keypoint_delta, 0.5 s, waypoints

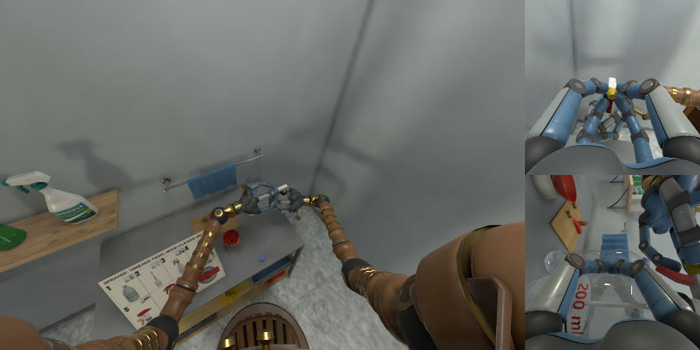R 47 820 567, -100 3 7, 3 -69 72, 4, tips 0 -18 174, 5 -4 173, -5 5 173, -19 2 171. L 55 701 531, 87 2 49, 30 -81 -50, 27, tips 0 23 179, 24 0 179, 0 -23 179, -24 0 179. Base. Camera 1039, 0 73 68, 100 0 0

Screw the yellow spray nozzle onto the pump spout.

R500498500500500502500506496t500510495i482504488m505482487r510499495 L505501503492521513508478487t500491500i491500500m500511500r510500500 B500500500
